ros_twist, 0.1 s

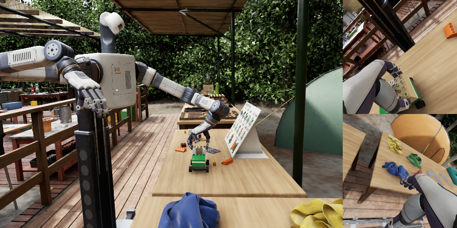R 359 -451 356, 0 0 -100, 100 0 0, 96, tips 15 -12 123, 21 106 124, 4 106 125, -13 107 122, -28 104 102. L 481 140 97, 0 0 -100, 94 33 0, 59, tips 15 -10 124, 23 -84 125, 6 -84 125, -10 -43 56, -22 -42 51. Base. Camera 985 -1054 468, -48 87 -15, 88 48 -4

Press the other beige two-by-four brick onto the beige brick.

right_twist: {linear: {x: 0.000, y: 0.000, z: 0.000}, angular: {x: 0.00, y: 0.00, z: 0.00}}
right_gripper: {position: 0.096}
right_thumb: {thumb_x: 0.000, thumb_y: 0.000, thumb_z: 0.000}
right_index: {index_x: 0.000, index_y: 0.000, index_z: 0.000}
right_middle: {middle_x: 0.000, middle_y: 0.000, middle_z: 0.000}
right_ring: {ring_x: 0.000, ring_y: 0.000, ring_z: 0.000}
right_little: {little_x: 0.000, little_y: 0.000, little_z: 0.000}
left_twist: {linear: {x: 0.000, y: 0.000, z: 0.005}, angular: {x: 0.00, y: 0.00, z: 0.00}}
left_gripper: {position: 0.064}
left_thumb: {thumb_x: 0.000, thumb_y: 0.024, thumb_z: 0.000}
left_index: {index_x: 0.001, index_y: -0.023, index_z: 0.001}
left_middle: {middle_x: 0.001, middle_y: -0.023, middle_z: 0.001}
left_ring: {ring_x: 0.000, ring_y: 0.000, ring_z: 0.000}
left_little: {little_x: 0.000, little_y: 0.000, little_z: 0.000}
cmd_vel: {linear: {x: 0.000, y: 0.000}, angular: {z: 0.00}}
